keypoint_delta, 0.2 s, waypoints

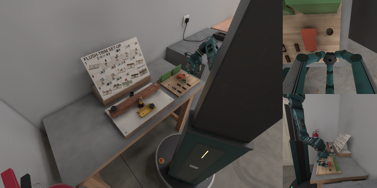R 373 640 832, 0 100 0, 99 0 13, 30, tips 0 -23 152, 20 12 152, -20 12 152. Base. Camera 709, -3 72 69, 100 5 0

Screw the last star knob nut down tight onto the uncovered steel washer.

R458479482514500497483500499t500516493i480489489m521488489 B500500500
